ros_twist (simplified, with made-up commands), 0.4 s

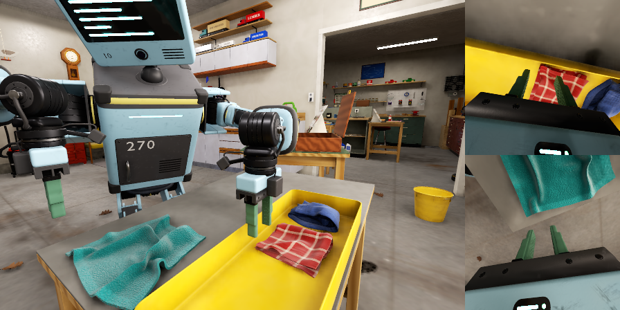R 436 -249 132, -1 0 -100, 96 26 -1, 31. L 591 123 63, 0 0 -100, -41 91 0, 50. Base. Camera 956 -142 302, -86 47 -18, 48 87 -2

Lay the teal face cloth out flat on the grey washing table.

right_twist: {linear: {x: 0.000, y: 0.000, z: 0.000}, angular: {x: 0.00, y: 0.00, z: 0.00}}
right_gripper: {position: 0.031}
left_twist: {linear: {x: 0.006, y: -0.005, z: 0.018}, angular: {x: -0.02, y: -0.01, z: 0.00}}
left_gripper: {position: 0.050}
cmd_vel: {linear: {x: 0.000, y: 0.000}, angular: {z: 0.000}}
